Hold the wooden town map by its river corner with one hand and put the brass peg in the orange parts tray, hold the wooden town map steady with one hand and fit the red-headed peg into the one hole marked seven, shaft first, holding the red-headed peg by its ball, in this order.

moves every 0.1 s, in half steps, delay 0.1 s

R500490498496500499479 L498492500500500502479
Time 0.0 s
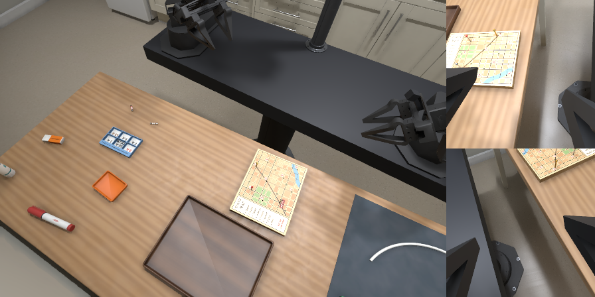C560 R497600386550570449431496428066 L578608325426566509546541579066

R504488493493496503500 L495490497493506503500
R508488481485488511500 L490490492485514503500
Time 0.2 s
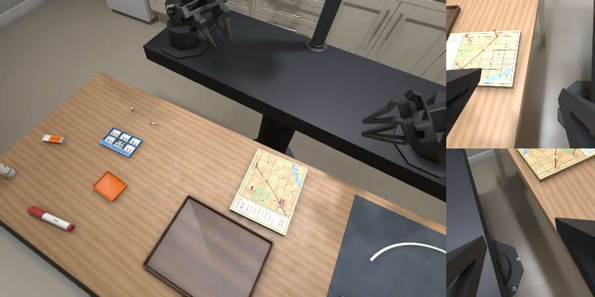C560 R497600386550570449431496427045 L578608325426566509546541579045

R517494463476474525500 L483492484470532504500
R523502442465458539500 L475498474454550502500
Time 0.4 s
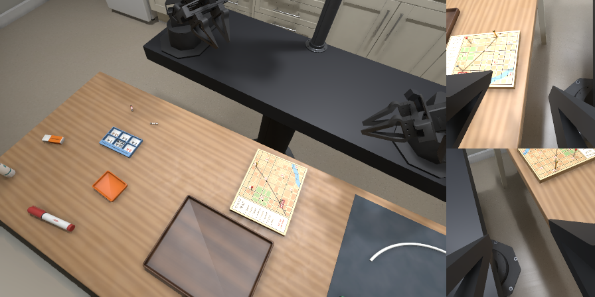C560 R498600385550570449434492425045 L578609325426566509549544575045

R528512428458446552500 L471506467442568501500
R530518421451438561500 L468512462434578503500
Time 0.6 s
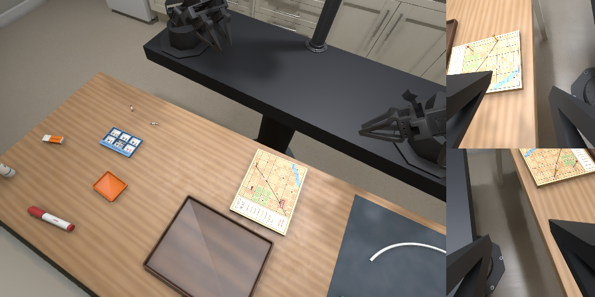C560 R499601381548571448445478419045 L576609323427568511559554560045

R533522415449434564500 L466516460433584507500
R536522412449432564500 L466516460432588509500
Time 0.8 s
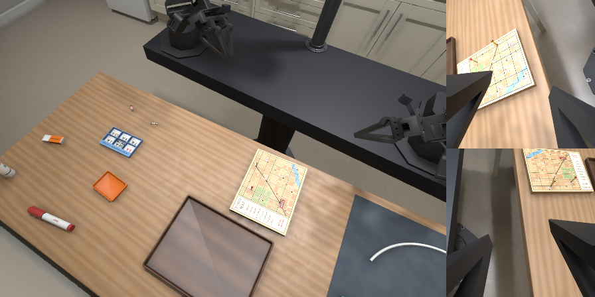C560 R502604374544573447471456415045 L574611319430570515571565526045

R536524412448430566500 L466518461435590514500
R536526414448430566500 L466518461437592517500
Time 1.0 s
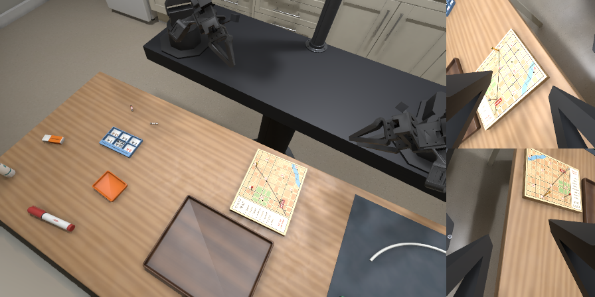C560 R504606368541573446496442419045 L572613317433572520572569495045

R535528416448430566500 L463520463438594521500
R535528416448430566500 L463522465439594525500
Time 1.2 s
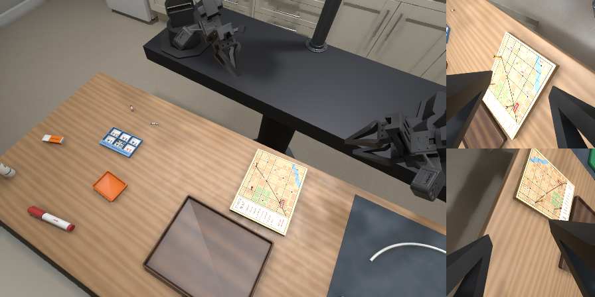C560 R506609363539574444517435426045 L570615315435572523567569472045

R535528416448432566500 L464524467442594530500
R535528416450432567500 L466526470443596532500
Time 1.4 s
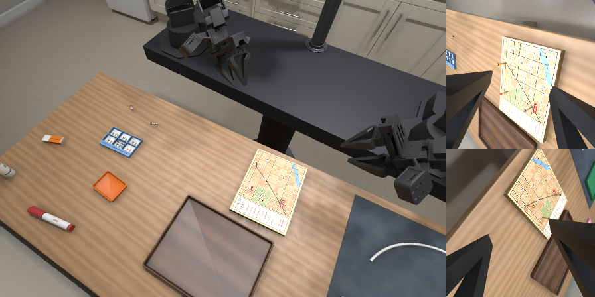C560 R508612358536573442543432440045 L568618312437572528551566444045

R535530416450432567500 L465528472445596537500
R537530418452430567500 L467528474448596541500
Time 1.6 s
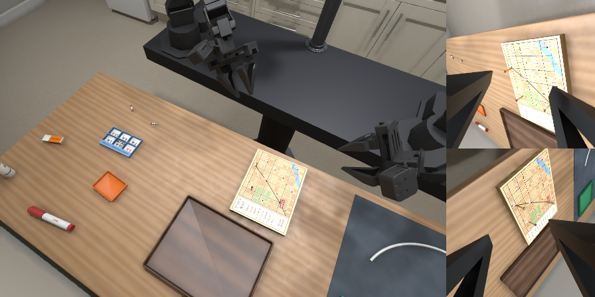C560 R511616350533572439570438464045 L565621310440572535520556420045

R535534420452430569500 L468530476449594546500
R536536420452430569500 L470532479450594550500
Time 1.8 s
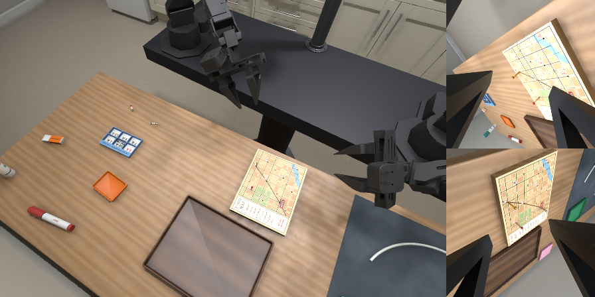C560 R513619346532571438582446481045 L563623309441571539498547412045

R534540424452432567500 L471534483453592553500
R530544429454434566500 L474536490457590556500
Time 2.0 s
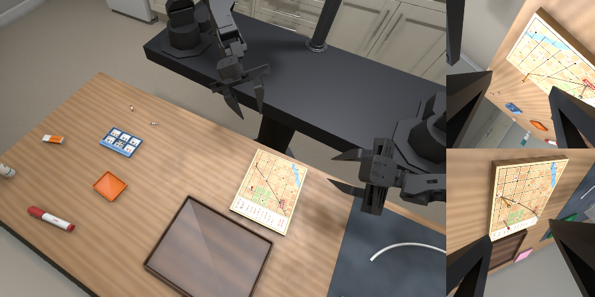C560 R515623340531570436593462503045 L561627307443569545469532411045

R525540442463444557500 L479530495464578549500
R520530455471456545500 L482520498474560541500
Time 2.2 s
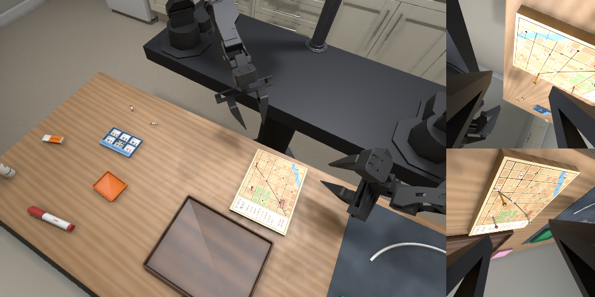C560 R517629335530568433595486528045 L560631307446566552439512422045

R515514469479472528500 L486510499484536527500
L490500498492518517500
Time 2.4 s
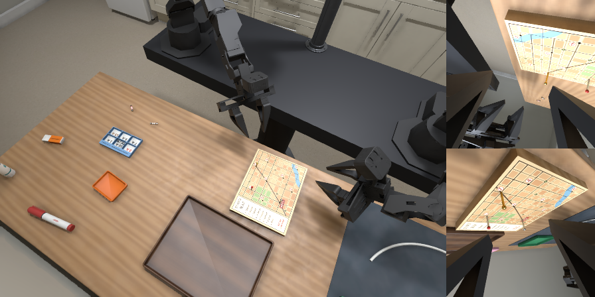C560 R518632332529568433593497537045 L559633307448565556428502430045

hold
R508482490494496501500
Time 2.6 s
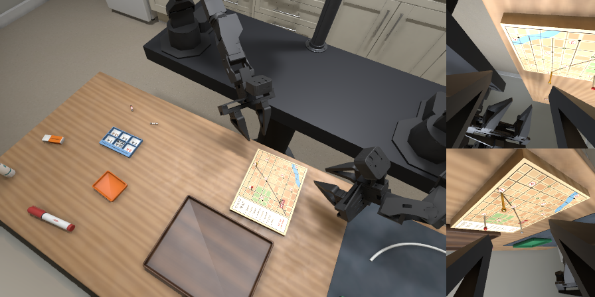C560 R518633332529568432592500539045 L559634307448564556426500432045

R508482492
hold
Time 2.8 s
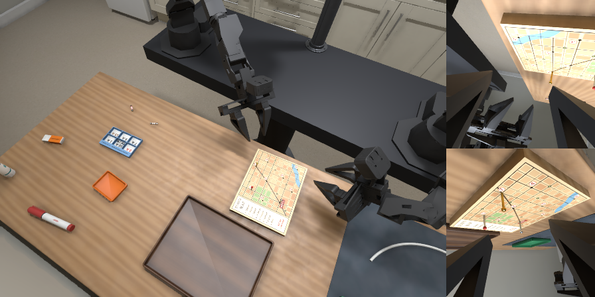C560 R519632332529568432592500540045 L559634307448564557426500433045

R506484493496500499475 L493488496499500504460
R505486489 L488498506497500503460
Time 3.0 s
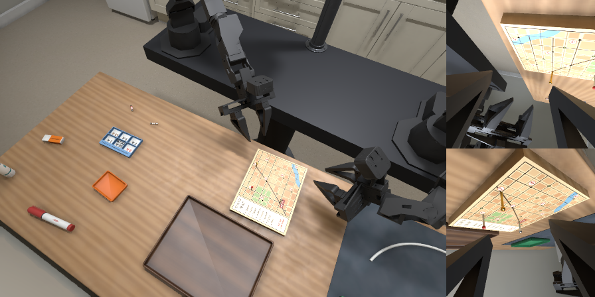C560 R519632332529568432592500540039 L559634307448564557426500433045

R502490484 L482514518496500501461
R502500472498502498500 L468534540494500499500
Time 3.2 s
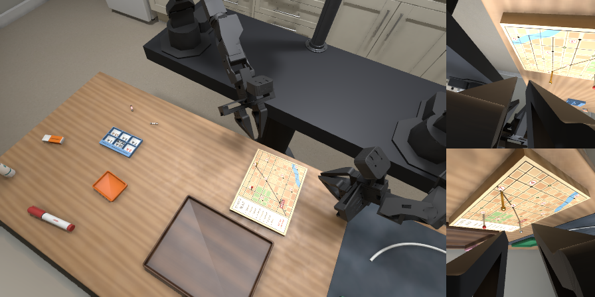C560 R519633331529568432592501540020 L558634308448564556426499432000

R501510459501504496500 L456556560493498496500
R500518447503506497500 L453562563490498498500
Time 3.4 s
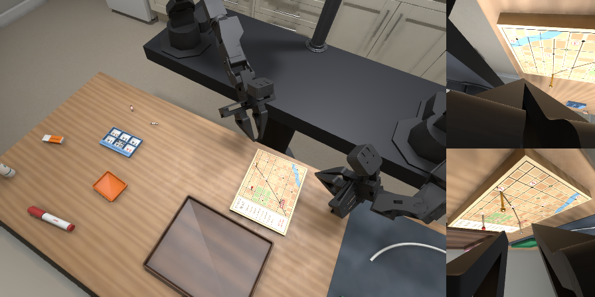C560 R519634330529568432592501540020 L556637310448565555426498432000

R501524441503506495500 L459560554490498498500
R501526439503506495500 L471548537
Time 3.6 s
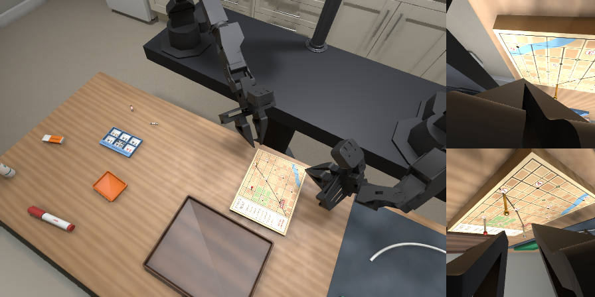C560 R519637325528569433592499538020 L552643316449568553427497432000

R501526441503506495500 L485538521
R501522449503506497500 L493530511
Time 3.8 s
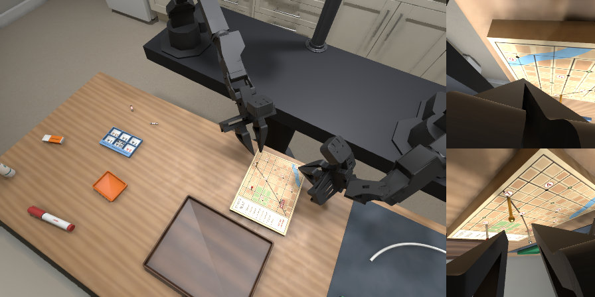C560 R519640321528570434593497537020 L550646318449569552427496432000

R501516461 L499526506500500498500
R502506474498504498500 L503526505503500497500
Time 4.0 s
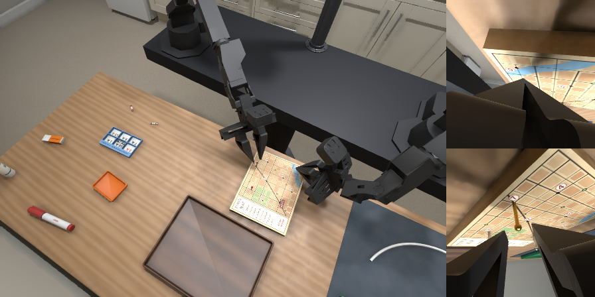C560 R519643319528571435593497536020 L550648319449569552427496432000

R502492484 L505524507503500497500
L507522506503500497500
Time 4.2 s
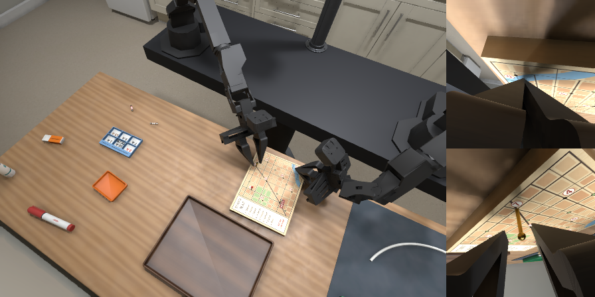C560 R519645318527571435594496535020 L550649319449568552427497432000

L509524506
hold
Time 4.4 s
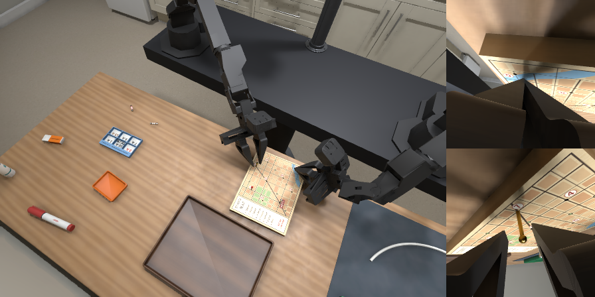C560 R519645318527571435594496535020 L549649319448568552427497431000

hold
R506480493
R509478496494498499480
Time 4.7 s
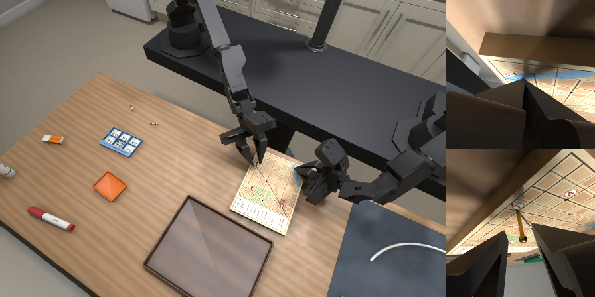C560 R519645318527571435594496535020 L549649319448567552427497431000

R507468495
R508458494493498496500
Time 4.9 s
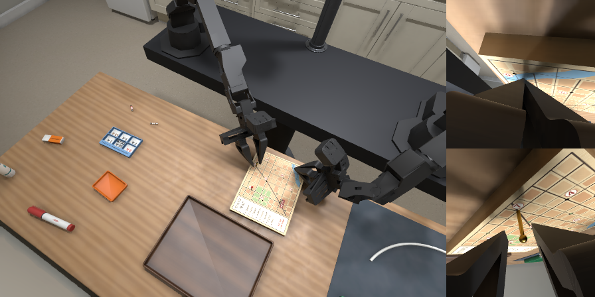C560 R519645318527571435594496535005 L549649319448567552427497431000

R506456493
hold
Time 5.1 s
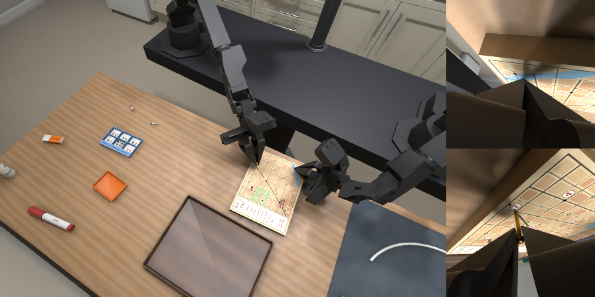C560 R519645318527571435593496535004 L549649319448567552427497431000

R504454493
hold
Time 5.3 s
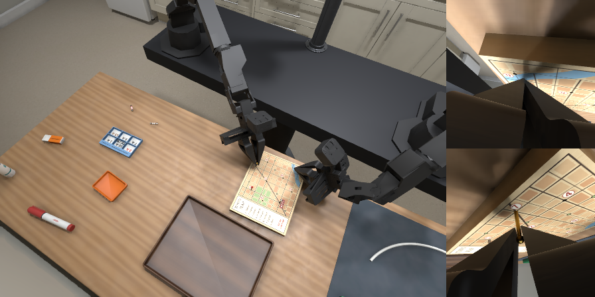C560 R519645318527571435593496535004 L549649319448567552428497431000

hold
hold
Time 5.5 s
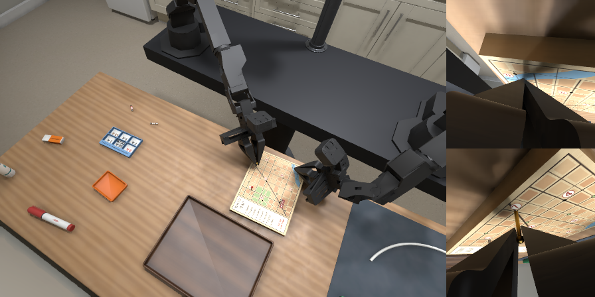C560 R519645318527571435593496535004 L549649319448567552428497431000

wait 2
R508438490489500495500
R511426488485500495500
R507420485
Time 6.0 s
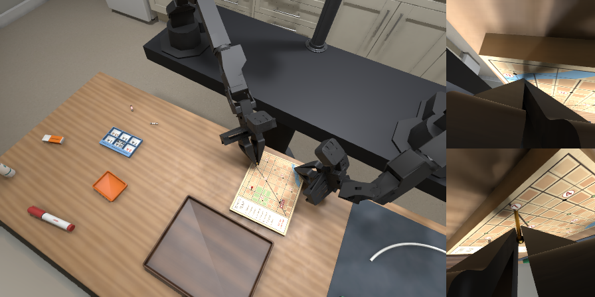C560 R519645318527571435594496535004 L549649319448567552428497431000

R504416484483500494500
R505412485
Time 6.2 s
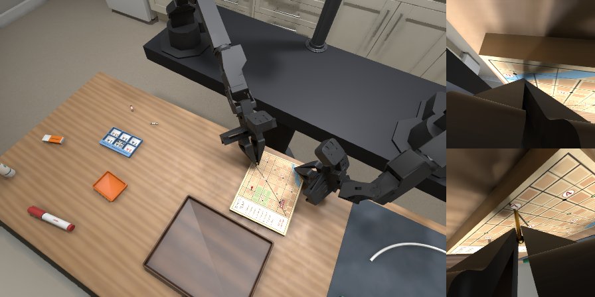C560 R519645318527571435594496535004 L549649319448567552428497431000

R509408486
R508402483481500492500
R504396482
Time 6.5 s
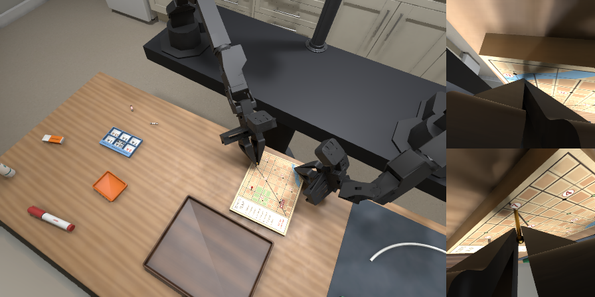C560 R519644318527571435594496535004 L549649319448567552428497431000

R506396483479500491500
R505396485
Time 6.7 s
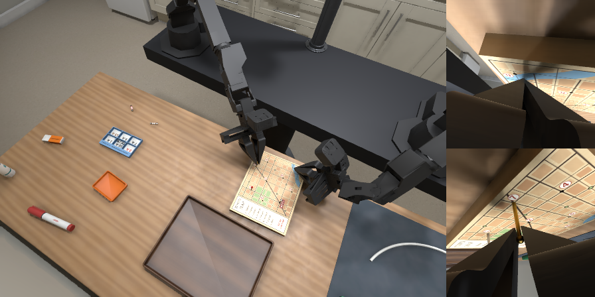C560 R520642317528570434593496536004 L549649319448567552428497431000

R505404487
R505414489
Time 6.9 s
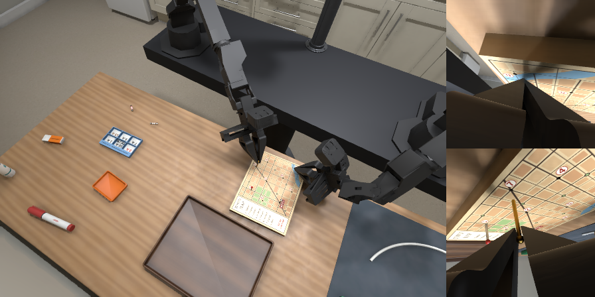C560 R520640317528569433593496535004 L549649319448567552428497431000

hold
hold
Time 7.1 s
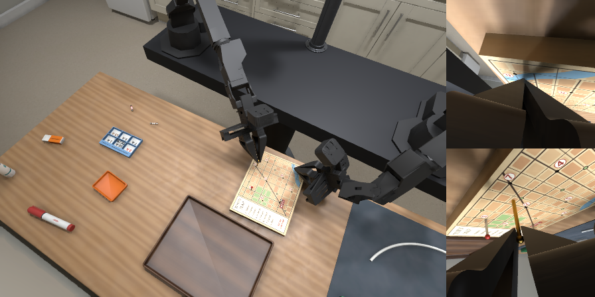C560 R520639317528568433594496535004 L549649319448567552428497431000

R496408489487502495500
R482390488489506495500
R445380490495514495500
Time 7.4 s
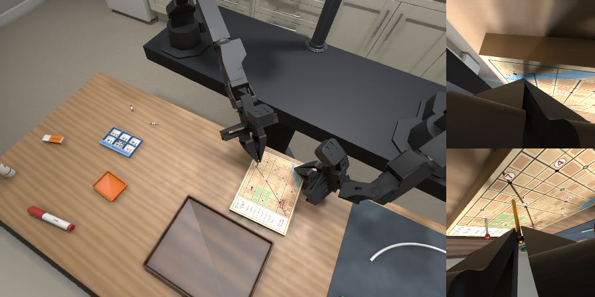C560 R519639317528568433594496535004 L549649319448567552428497431000

R405376493499520496500
R369384491501524496500
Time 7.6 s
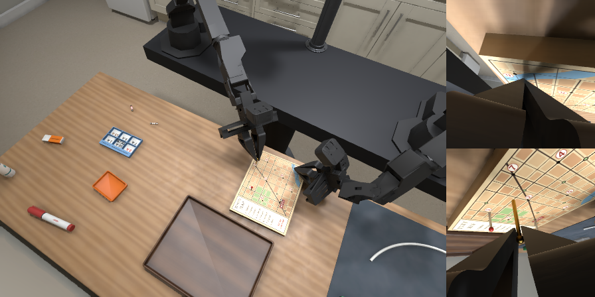C560 R516635317526570433595496532004 L549649319448567552428497431000

R348394490502526498500
R337404488502526498500
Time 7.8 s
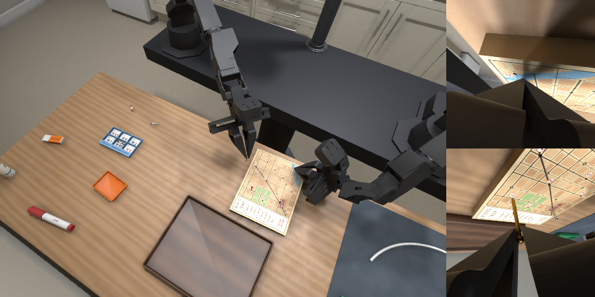C560 R506630316522571433596495526004 L549649319448567552428497431000

R330412482502526498500
R330442482506528499500
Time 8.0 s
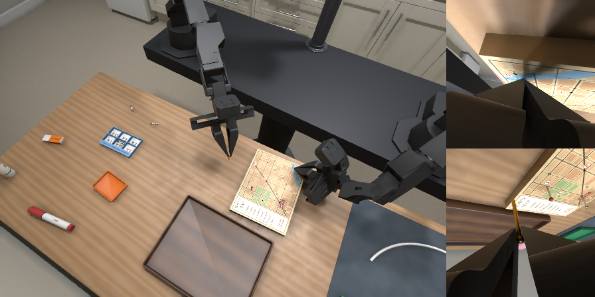C560 R497628316518573434598495521004 L549649319448567552428497431000

R332470483510528500500
R335480485510528500500
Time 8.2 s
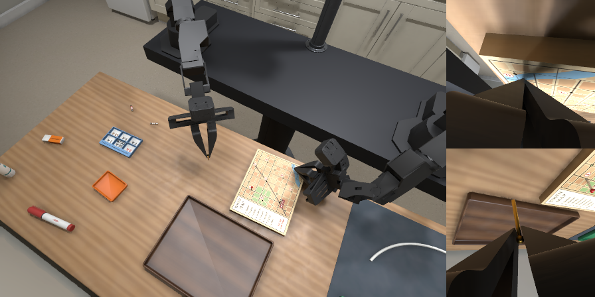C560 R481627315512577437599494511004 L549649319448567552428497431000

R337486488510528500500
R333496485510528502500
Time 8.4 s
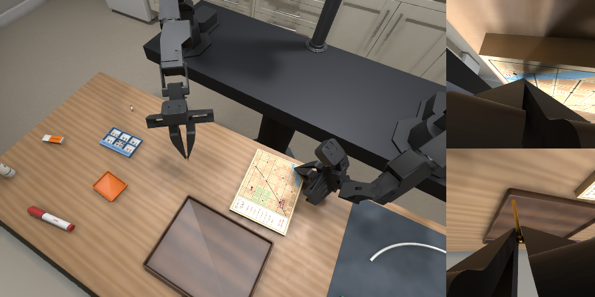C560 R471627314508579439600494506004 L549649319448567552428497431000

R332502483510528502500
R330506482510526502500
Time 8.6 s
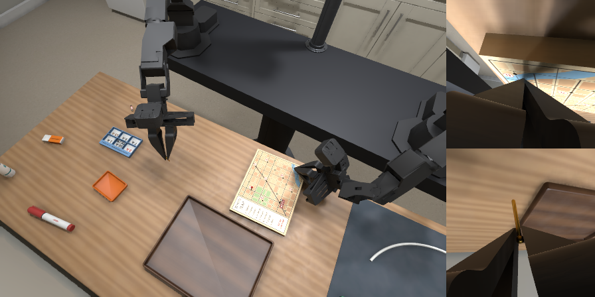C560 R456628313502582442600495496004 L549649319448567552428497431000

R329510486510526502500
R335520485510528502500
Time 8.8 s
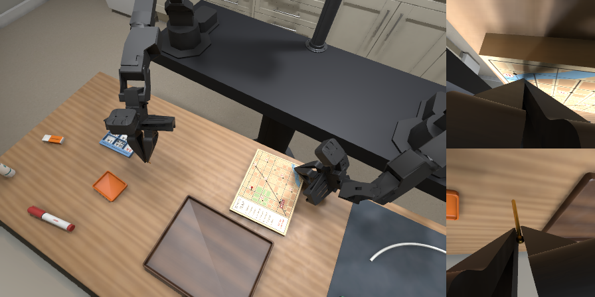C560 R444630312498584445599495489004 L549649319448567552428497431000

R349528487510528502500
R384534486506522501500
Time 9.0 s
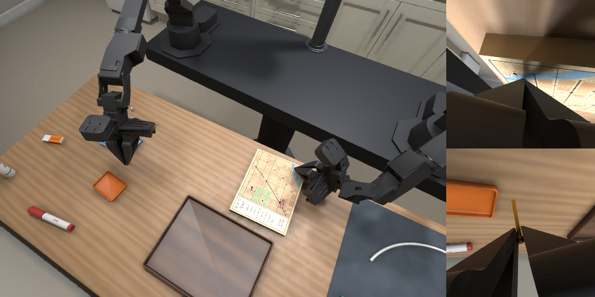C560 R434631312495585448599496484004 L549649319448567552428497431000

R423530489502516500500
R457516490500510502500
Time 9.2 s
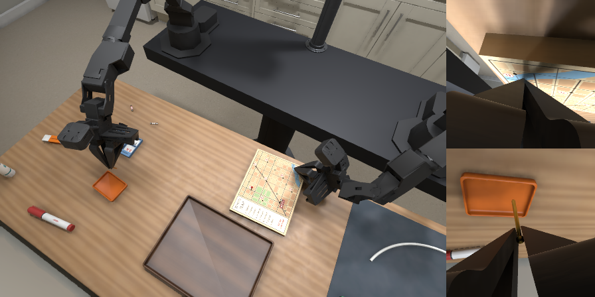C560 R422636311491587452597497476004 L549649319448567552428497431000

hold
hold
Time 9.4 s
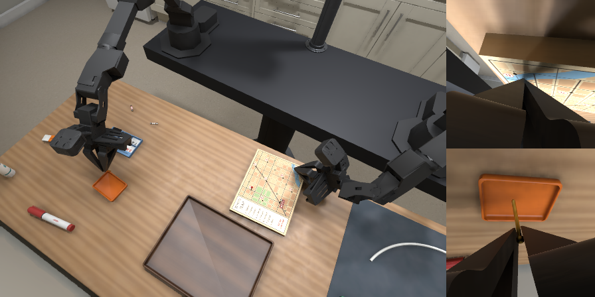C560 R420639311490587453596497474004 L549649319448567552428497431000

R494482492
R496484491496500501509
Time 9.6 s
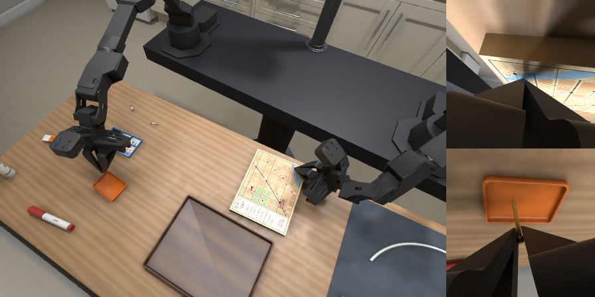C560 R419640311489588453596498473004 L549649319448567552428497431000

R502494482498500500500
R506508473500498500509
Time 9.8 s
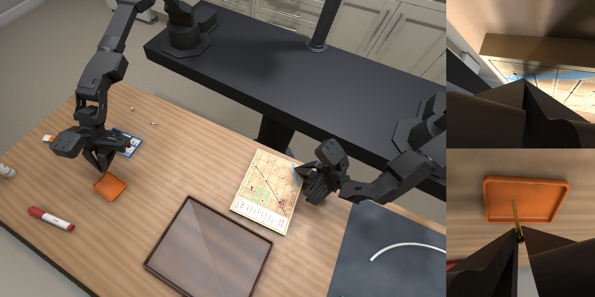C560 R419640311489588453596498473005 L549649319448567552428497431000

R510522474
R511528480500498500500
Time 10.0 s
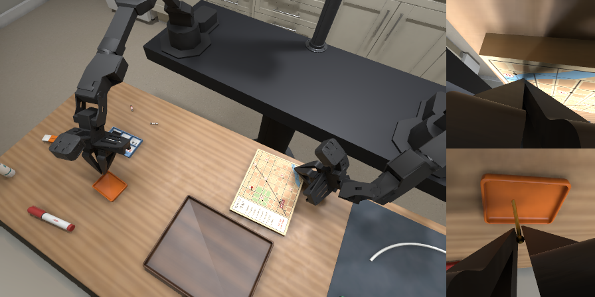C560 R419642309489588454596498473005 L549649319448567552428497431000

R506518475
R498504463
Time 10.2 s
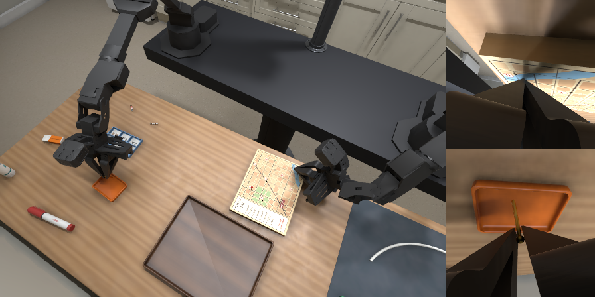C560 R420646309490589455596498474005 L549649319448567552428497431000

R495502458494500501509
R496504462496500501512
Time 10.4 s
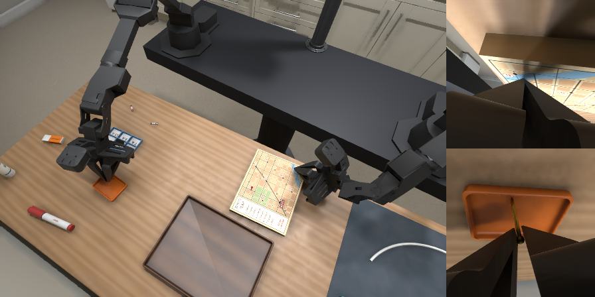C560 R420647306490589455596498474005 L549649319448567552428497431000

R498500473
R500492482
